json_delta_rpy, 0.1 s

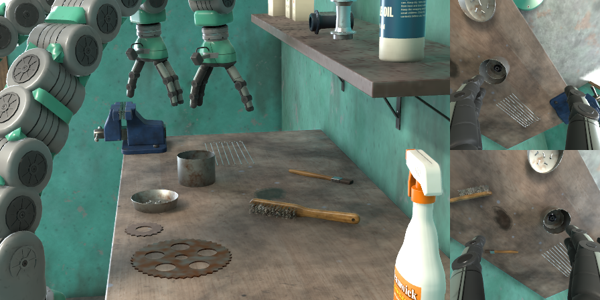R 710 -224 1094, 7 -3 -100, 2 100 -3, 126, tips 0 -75 146, 12 74 146, -12 74 147. L 713 -17 1094, 7 3 -100, 1 100 3, 126, tips 0 75 145, 12 -74 147, -12 -74 147. Camera -682 -1196 1423, 80 55 -25, 57 -82 -2

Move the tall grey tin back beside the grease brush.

{"right": {"position": {"x": -2.4, "y": -4.7, "z": 2.0}}, "left": {"position": {"x": -1.4, "y": -2.8, "z": -4.1}, "rotation": {"roll": -0.4, "pitch": -1.0, "yaw": -1.0}, "grip": 0.98, "thumb": {"thumb_x": 0.0, "thumb_y": -1.0, "thumb_z": 0.0}, "index": {"index_x": 0.0, "index_y": 1.0, "index_z": 0.0}, "middle": {"middle_x": 0.0, "middle_y": 1.0, "middle_z": 0.0}}}
